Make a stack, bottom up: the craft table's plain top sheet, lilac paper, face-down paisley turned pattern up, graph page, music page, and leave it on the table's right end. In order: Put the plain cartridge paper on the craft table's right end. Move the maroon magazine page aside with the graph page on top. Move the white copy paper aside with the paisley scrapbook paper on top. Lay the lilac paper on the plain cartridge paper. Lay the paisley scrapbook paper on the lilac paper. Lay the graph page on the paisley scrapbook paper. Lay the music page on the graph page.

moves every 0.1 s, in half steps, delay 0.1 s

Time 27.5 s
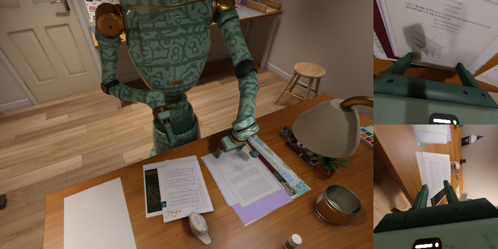C544 R485656382536550421520413454039e404634462 L543673384490596526409501460108e562605439

R597502539
R597502537
R597504537500500500500e580498506
R569502528e545498479
R526500512e503500453
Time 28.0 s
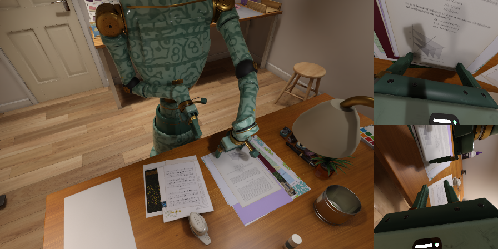C544 R512657392535550421520414454039e428636466 L543673384490596526409501460108e562605439

Re481502442
R509504503500500500500e492500451 L500504502500500500497
R549504519e537496478
R573504529e561490486
R548502519e535490466
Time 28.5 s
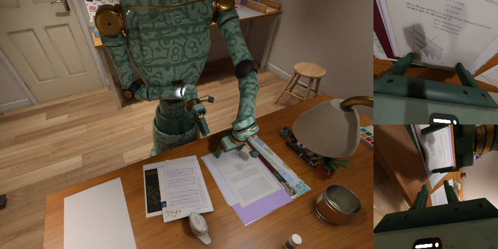C544 R521658396535550421520413454039e431636455 L543673384490596526408501460106e562605439

Re504494451
Re492494447 L498504502500500500495
R521506503e516490461 L500504502
R556514507e552484486 L500504502500500500494
R561520499500500500500e560482495
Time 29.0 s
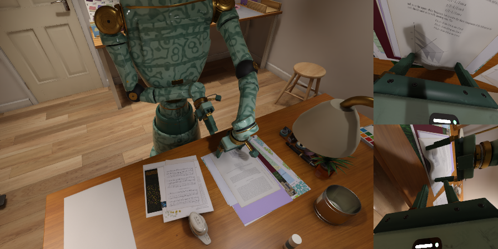C544 R528659398535550421520413454039e437633444 L543673384490596525408501460101e563605439

R540524484e542484483
R519520481e521488478
Re506494487
hold
hold
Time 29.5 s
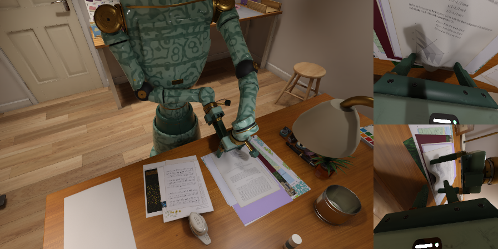C544 R538664396535550421520413454039e447629441 L543673384490596525408501460095e562605439

R500502498
R504506487
R506510477
R511508468
R516504461
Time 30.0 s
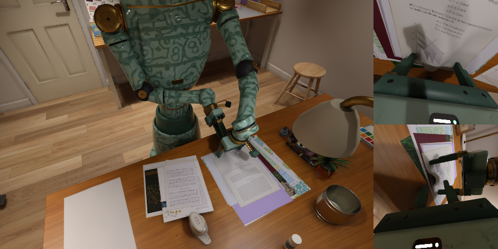C544 R539665393535550421520413454039e448629440 L543673384490596525408501460095e562605439

R516500461
R515500465 L500504502500500500509
R512500474 L500496502
R509498480 L500486502502500500506
L505468493
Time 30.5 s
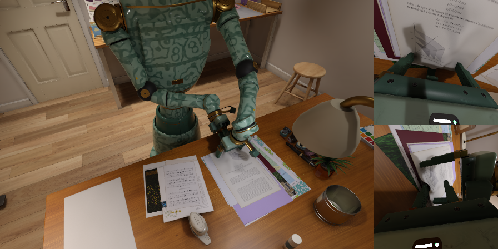C544 R543666383535550421520413454039e453625435 L543673384490596525408501460104e563605439

R500500498500500500488 L516452487
L544446495
R500500502500500500476 L572444509
L586448521
R499500504500500500486 L591454524
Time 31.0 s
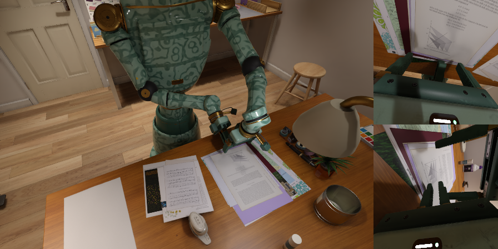C544 R543666382535550421520413454014e454624434 L553661383490596526409501460109e570601440

L593458526
R498502502 L593458528
L591458528
L587460527500500500500
L572468521
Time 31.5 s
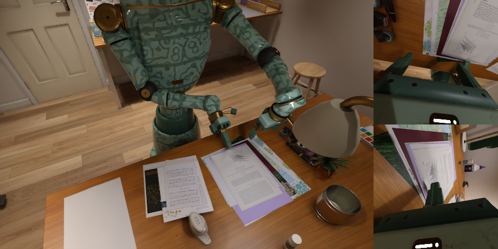C544 R543666383535550421520414454000e454624434 L578648390490596526409501460109e587595448

R500496500 L551476514
R500480498 L526488508
R501460494502500502500 L507496503
R503438491505500503500
R506420489507500503500e506492485
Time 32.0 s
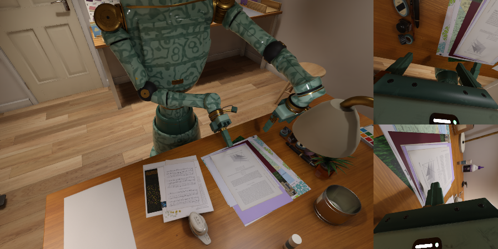C544 R543662382535551421520414453000e453624434 L590643393490596526409501460109e593591452

R506412487507500503500e512488484
R504410485507500503500e517488489
R501410484e521486491
R499410480502502502500e522482488
R499410478500500500500
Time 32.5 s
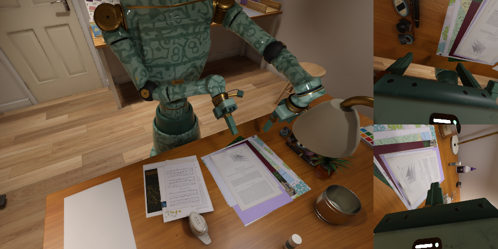C544 R545638378534556425523417448000e456622431 L590643393490596526409501460109e593591451

R498410476
R496412474496502499500
R496418474e515470467
R497434480e508470462
R496454486498500500500e506478473
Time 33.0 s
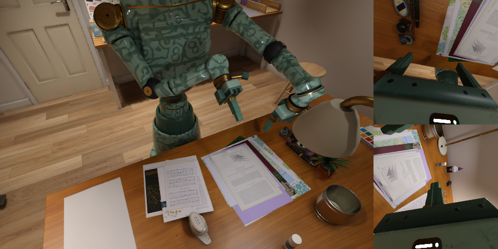C544 R544614371534555424522417449000e462615425 L590643393490596526409501460109e593591451

R497476494e502490486
R500492498
hold
hold
R496520515500500498510
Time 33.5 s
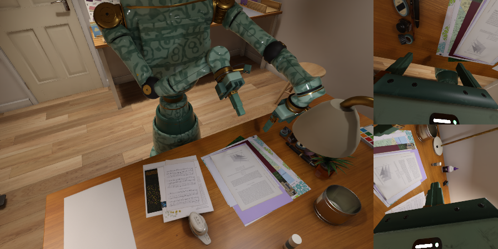C544 R544607369534555423522416450000e463612421 L590643393490596526409501460109e593591451

R493544530498502498514
R488564540
R486578551498502498510
R484584555498504498500
R484586555496504499509
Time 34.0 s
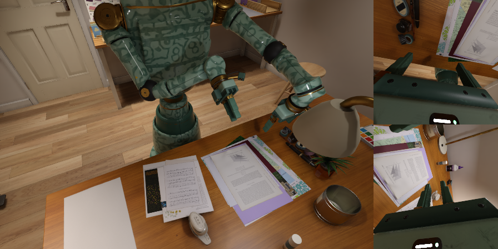C544 R541621378533553422520415451024e457619427 L590643393490596526409501460109e593591451

R486588555e468526527
R486588553498502498507e472522527 L496500501
R488584542e480518525 L481504497500502500500
R493582532498502500500e489512518 L462508492
R496578515 L441514487500502500500
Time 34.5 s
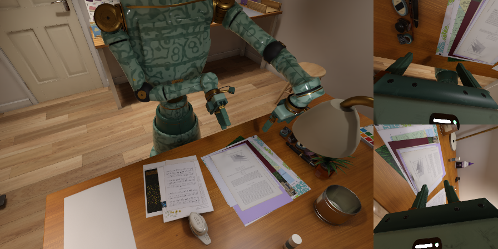C544 R538645392532550420518414453040e449627435 L589644393490596526408501460109e592592451

R500570500 L423520484
R503558491 L414522481500502502500
R503546491 L414522481
R501524494 L414522481500502500500
R500506500 L414522481498504500500
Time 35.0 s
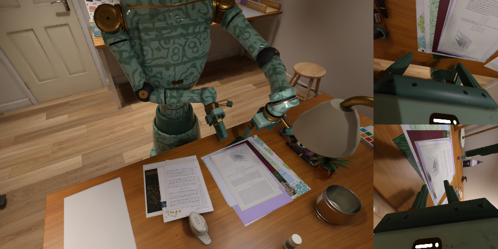C544 R538664392531550419518413454040e450627436 L568649388490596526408501462109e584596445

R500500502 L414520483
L421520484500502500500
L437516486500502500500
L456510491
L477504496
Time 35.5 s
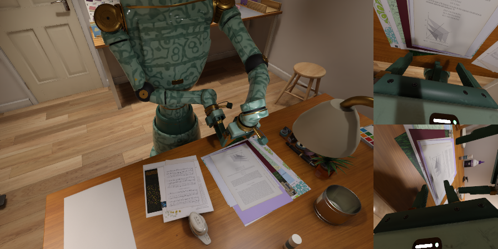C544 R538665392531550419518413453040e450627436 L546655383491596526407501464109e571599439

hold
hold
hold
R501500494500498500500 L503518495
R504500489500496500500 L505540491500498500500
R503500491500496500500 L505556491500496500500
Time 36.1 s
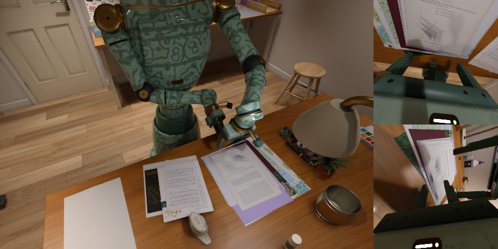C544 R538665392532550419518413453040e450627436 L544657382490596526407500464109e568600438

R500500498 L505562493500496498500
L501550496
L500536498
L500526500
L500518500
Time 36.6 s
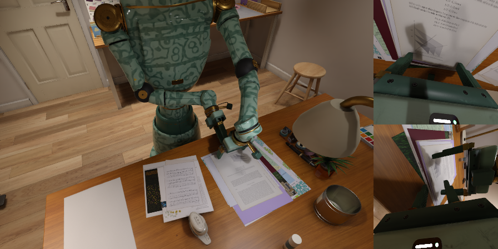C544 R539665391533550420519413454040e449626435 L545671381490596526408501462109e560602436

L500508500
L500504502500500500496
hold
hold
hold
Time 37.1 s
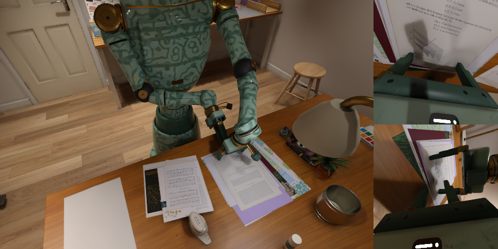C544 R539665391533550420519413454040e449626435 L545673381490596526407501462106e559602435

L500504502500500500494
hold
L500504502500500500495
hold
hold
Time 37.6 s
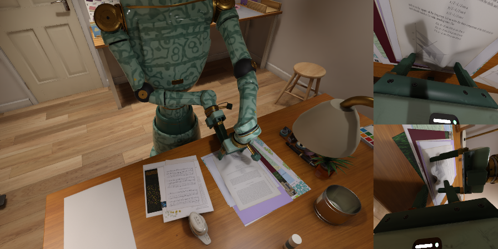C544 R539665391533550420519413454040e449626435 L545673380490596526407501462096e559602436

hold
R508506485
R515510467
R518508461
R516504463
R511502470
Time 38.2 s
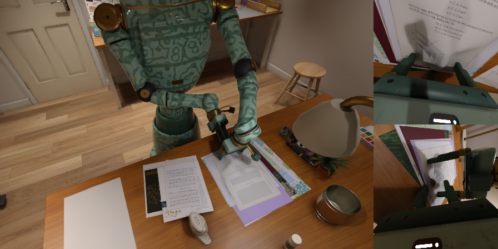C544 R542666385533550420519413454040e453624432 L545673380490596526407501462096e559602436

R510500476
R507500481
R505500483 L501506504500500500507
L501506504
R501500492 L499502504502500500515
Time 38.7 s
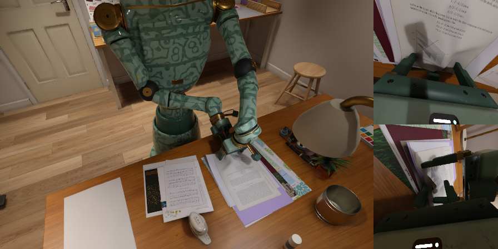C544 R544667379533551420519414453040e456621430 L545673380491596525407501462095e560602436

R501498492 L499496504
R501496492 L500486502
R501494494 L507470495
R501496496 L516454487
R501498496 L541446493
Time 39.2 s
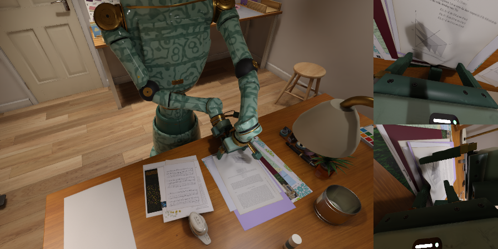C544 R544666378533550420519414453040e457621429 L545670380491596526407501462110e561601436

R503500495e505494491 L569446503
R503500495e505494491 L585452513
R501500496 L590456520
L595458524
L593460522
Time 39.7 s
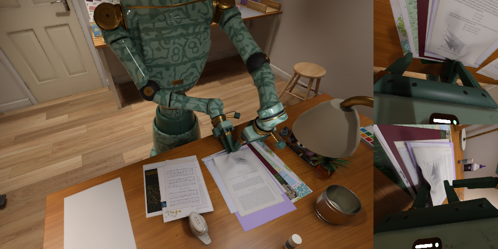C544 R545666376533550420519413454040e458619428 L564656381491596525407501462110e574597439

L592460520
L588462520
L570470517
L549478513
L525488506
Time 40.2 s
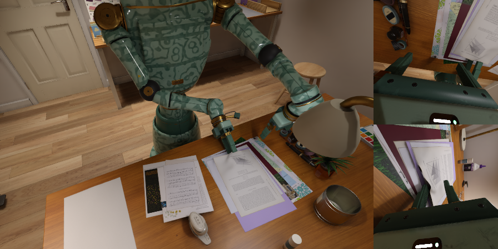C544 R545666376533550420519413454040e458619428 L587646386490596526408501462110e586591444

hold
hold
hold
R496498511 L477504496
R491498520 L450512490
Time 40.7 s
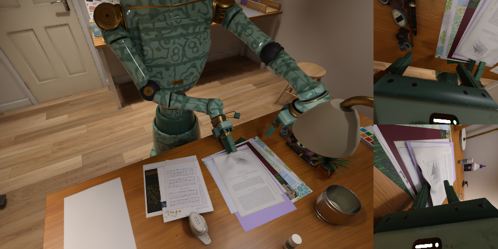C544 R545666376533550420519413454040e458619428 L591644387490596526408501462110e587590445

R488496524500502500500 L423518484500502500500
R488496528 L405522478
R487492530500504500500 L399524475500502502500
R487492530500506500500 L399524475
R493494517 L401524477498502500500
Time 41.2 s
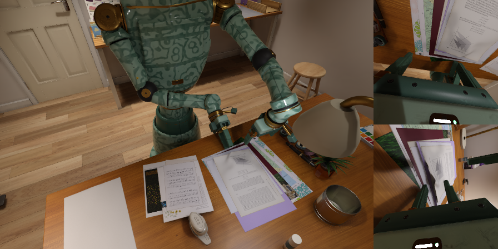C544 R542665384531550420518414453040e454623431 L567650381490596527407501464110e578594440

L404522479
L422518482500502500500
R500500502 L443512487
L471506494
L492502499
